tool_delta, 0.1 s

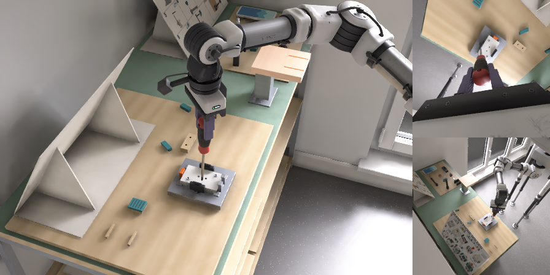R -7 750 801, -1 100 -1, -42 0 91, 31. Base. Camera 1841, 0 70 72, 100 0 0

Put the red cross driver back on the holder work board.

R536489500499501444497 B500500500
